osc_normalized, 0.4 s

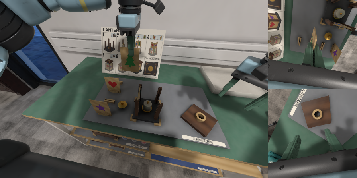R 454 -282 177, 0 0 -100, 68 73 0, 60. L 569 84 254, 1 0 -100, -100 2 -1, 2. Base. Head 10 46. Camera 223 14 411, 68 12 -73, 17 -99 0

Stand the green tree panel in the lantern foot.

[0.000, 0.000, 0.000, 0.000, 0.000, 0.000, -0.09, -0.281, -0.458, -0.006, 0.000, 0.000, 0.000, 1.00, 0.000, 0.000, 0.000, 0.000, 0.000]
